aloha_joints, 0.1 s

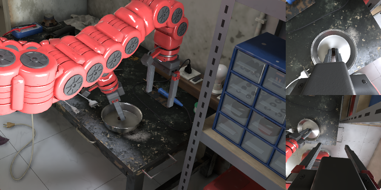R joints 59 27 -34 6 -9 -37 5, 651 -257 238, 0 0 -100, 0 -100 0, 80. L joints 10 14 -23 10 -31 -24 -4, 662 -83 38, 32 -16 -93, -45 -89 0, 12. Torso joints 409. Camera -15 -830 858, 59 56 -58, 74 -67 10
[0.181, 0.243, -0.407, 0.178, -0.548, -0.417, -0.066, 0.14, 1.023, 0.471, -0.586, 0.107, -0.156, -0.644, 0.091, 1.00, 0.409]

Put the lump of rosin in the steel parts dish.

[0.181, 0.245, -0.401, 0.170, -0.540, -0.408, -0.057, 0.10, 1.022, 0.471, -0.586, 0.107, -0.156, -0.644, 0.091, 1.00, 0.409]
